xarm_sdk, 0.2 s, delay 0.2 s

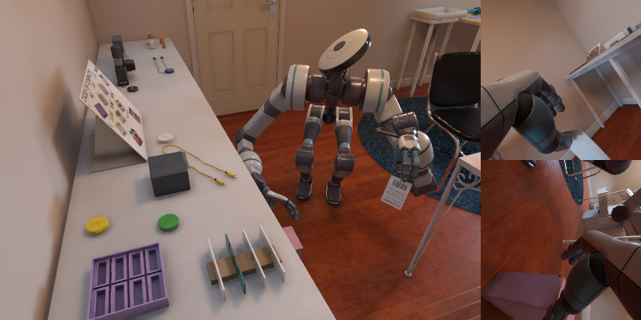R 579 -174 252, 58 34 -74, -51 86 -1, 116, tips 21 -10 153, 30 126 155, 6 126 154. L 772 265 753, 64 3 -77, -77 -3 -64, 43, tips 21 -26 154, 30 -90 154, 6 -90 154. Base. Camera 1784 -44 1448, -79 -23 -56, -26 96 -2
right.set_servo_cartesian([579.3, -174.2, 251.6, -179.6, 41.9, -149.2])
right.set_gripper_position(828)
right.move_thumb(21.5, -10.1, 153.0)
right.move_index(29.9, 126.3, 154.7)
right.move_middle(5.7, 126.2, 154.4)
left.set_servo_cartesian([771.9, 265.1, 753.0, -140.2, 0.4, -87.6])
left.set_gripper_position(310)
left.move_thumb(21.3, -25.9, 153.8)
left.move_index(29.6, -89.7, 154.4)
left.move_middle(5.9, -89.7, 154.1)
base.move(0.0, 0.0, 0.0)

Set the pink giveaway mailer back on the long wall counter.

right.set_servo_cartesian([611.0, -158.1, 212.0, -179.6, 41.9, -149.3])
right.set_gripper_position(827)
right.move_thumb(21.5, -10.7, 152.9)
right.move_index(30.1, 126.4, 154.3)
right.move_middle(5.7, 126.2, 154.7)
left.set_servo_cartesian([772.1, 265.1, 752.8, -140.2, 0.4, -87.6])
left.set_gripper_position(308)
left.move_thumb(21.3, -25.8, 152.8)
left.move_index(29.6, -89.2, 154.3)
left.move_middle(6.0, -89.2, 154.1)
base.move(0.0, -0.1, 0.0)
